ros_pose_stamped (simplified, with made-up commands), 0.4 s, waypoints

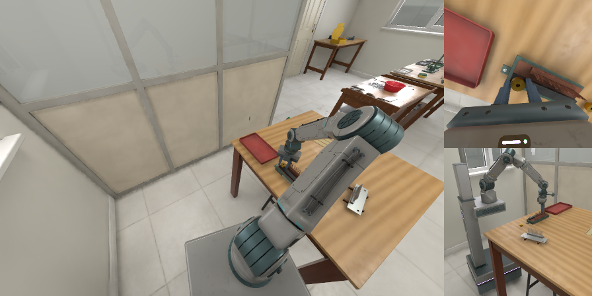R 406 -374 830, -1 0 -100, -75 -66 0, 32. Base. Camera 1 126 1515, 67 -21 -71, -30 -96 0
pose: {position: {x: 0.4064, y: -0.3745, z: 0.8302}, orientation: {x: 0.912, y: -0.409, z: -0.002, w: 0.002}}
gripper: {position: 0.0325}
base: {forward: 0.0000, left: 0.0000, turn_left: 0.000}

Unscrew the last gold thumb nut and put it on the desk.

pose: {position: {x: 0.4066, y: -0.3747, z: 0.8299}, orientation: {x: 0.829, y: -0.559, z: -0.002, w: 0.001}}
gripper: {position: 0.0422}
